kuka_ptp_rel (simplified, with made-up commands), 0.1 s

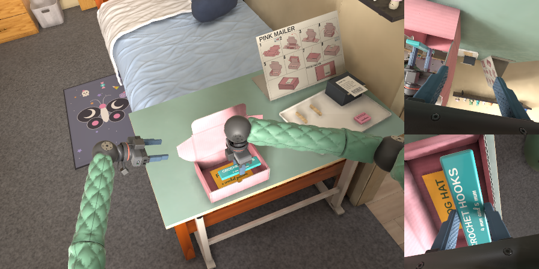R joints 64 20 -67 93 65 -103 154, 787 36 103, -1 0 -100, -100 -2 1, 39. L joints 64 43 -63 66 133 -72 98, 949 277 154, 2 -90 -43, 100 3 0, 70. Torso joints 753. Base. Camera 123 327 1129, 64 -16 -75, -36 -93 -10

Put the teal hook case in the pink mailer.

R: PTP_REL {A1 -0.77, A2 -0.40, A3 -0.36, A4 -0.80, A5 -0.92, A6 0.85, A7 -0.37}
R: GRIP(28.8)
